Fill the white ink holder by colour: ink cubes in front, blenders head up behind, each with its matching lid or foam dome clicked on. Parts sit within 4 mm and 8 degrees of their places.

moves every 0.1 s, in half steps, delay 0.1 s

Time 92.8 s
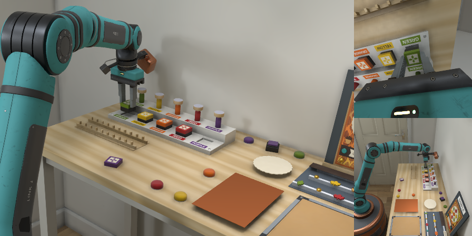C522 R464636609503600503420500560037

R502524499
R500522500
R499516498
R500510497
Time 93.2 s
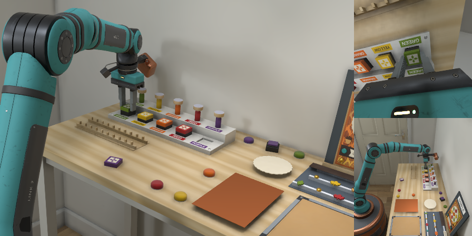C522 R464640609502600503420500560037

R500504497
hold
hold
hold
R500498497500500500513
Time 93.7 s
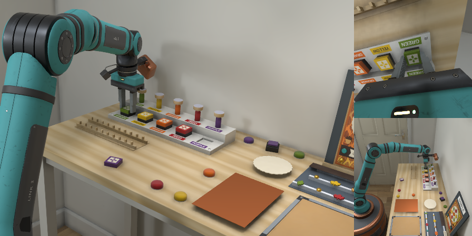C522 R464641609502600503420500560037

hold
hold
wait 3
R502480496501502502500
R502464489500506503500
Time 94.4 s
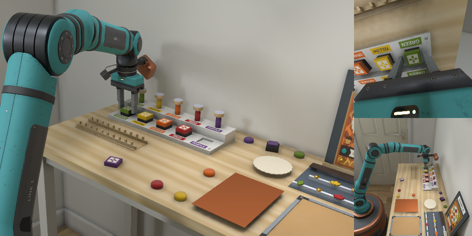C522 R464641609502600502420500560050

R502450459498520507500
R500446423497534512500
R500448383495548516500
R501456357494556519500
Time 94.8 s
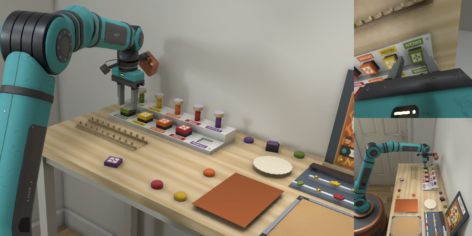C522 R465635604499600501426499567050

R499466344494560522500
R499476338492562523500
R499482338492562523500
R501486337491562522500
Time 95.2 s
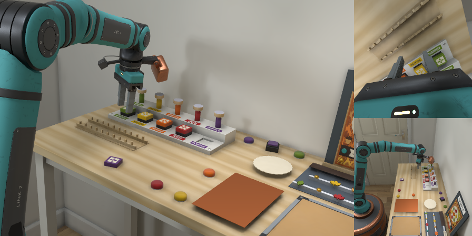C522 R464630580488599501452493587050

R500492336491562522500
R498496337491562522500
R499502338491562522500
R499510341491562522500
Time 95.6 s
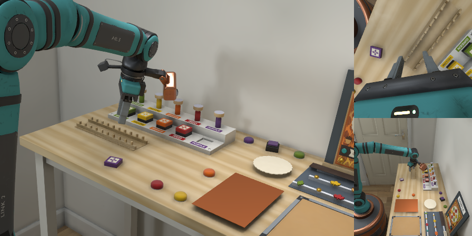C522 R464628554476597503486493599050

R501522350493558520500
R500532366493552518500
R500542406495538514500
R499546446496524508500
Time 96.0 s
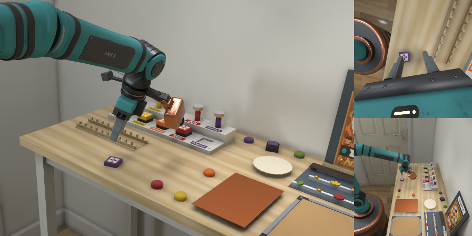C522 R464631530467594509520498598050

R499538478
R500524493
R498510497
hold
